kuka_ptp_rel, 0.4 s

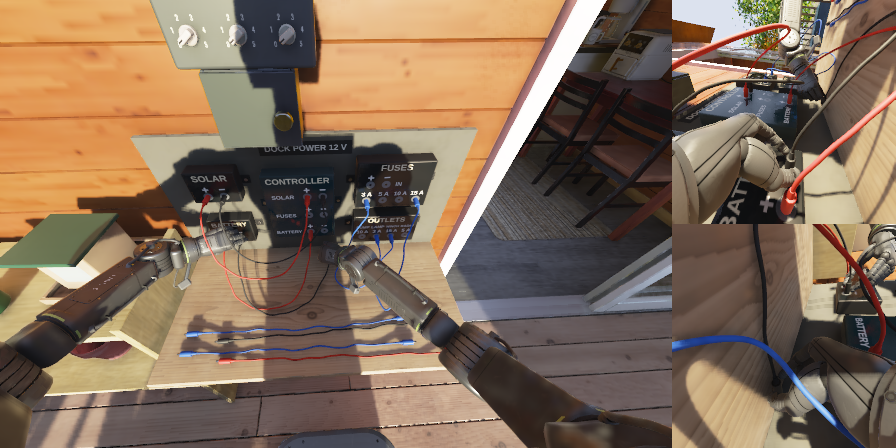R joints 32 12 -47 70 25 -32 -51, 620 -18 14, 67 -16 -72, 23 97 0, 12, tips 13 23 104, 13 56 106, 5 37 62, -9 34 56, -18 32 50. L joints 40 51 -55 71 -30 39 42, 608 247 111, 69 -31 -65, 0 90 -43, 12, tips 13 -22 105, 13 -57 105, 6 -37 62, -8 -34 56, -18 -33 50. Torso joints 687. Base. Camera 135 -3 654, 70 -4 -72, -6 -100 0

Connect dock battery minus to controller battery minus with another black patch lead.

R: PTP_REL {A1 0.36, A2 -0.05, A3 -0.23, A4 -0.84, A5 0.59, A6 0.52, A7 -0.36}
R: GRIP(10.9)
R: SET_thumb({thumb_x -1.0, thumb_y 1.8, thumb_z 0.6})
R: SET_index({index_x 0.0, index_y -2.1, index_z 0.0})
L: PTP_REL {A1 0.06, A2 -0.08, A3 -0.03, A4 -0.13, A5 -0.03, A6 0.05, A7 0.01}
